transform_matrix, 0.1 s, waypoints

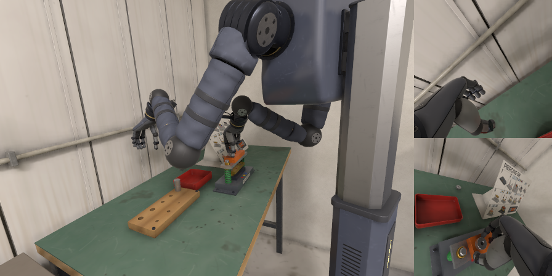R 333 47 966, 0 0 -100, 91 -42 0, 21, tips 15 22 124, 15 72 125, 7 43 72, -10 40 62, -22 40 57. L 570 300 1014, 0 0 -100, -92 -39 0, 59, tips 15 -10 125, 21 -84 126, 4 -84 126, -12 -84 122, -28 -86 110. Base. Camera -240 598 1206, 78 -59 -21, -62 -78 -8
right matrix: 0.419 0.908 -0.002 0.333 0.908 -0.419 -0.001 0.047 -0.002 -0.002 -1.000 0.966; gripper: 0.021; thumb: 0.015 0.022 0.124; index: 0.015 0.072 0.125; middle: 0.007 0.043 0.072; ring: -0.010 0.040 0.062; little: -0.022 0.040 0.057
left matrix: 0.390 -0.921 0.000 0.570 -0.921 -0.390 0.002 0.300 -0.002 0.000 -1.000 1.014; gripper: 0.059; thumb: 0.015 -0.010 0.125; index: 0.021 -0.084 0.126; middle: 0.004 -0.084 0.126; ring: -0.012 -0.084 0.122; little: -0.028 -0.086 0.110
base: 0.000 0.000 0.000

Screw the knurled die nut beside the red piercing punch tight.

right matrix: 0.083 0.997 -0.002 0.333 0.997 -0.083 -0.002 0.047 -0.002 -0.002 -1.000 0.966; thumb: 0.014 0.022 0.124; middle: 0.007 0.043 0.074; ring: -0.010 0.039 0.065; little: -0.022 0.040 0.058
left matrix: 0.390 -0.921 0.000 0.570 -0.921 -0.390 0.002 0.300 -0.002 -0.001 -1.000 1.014; gripper: 0.060; middle: 0.004 -0.085 0.126; ring: -0.012 -0.085 0.122; little: -0.027 -0.086 0.110
base: 0.000 0.000 0.001
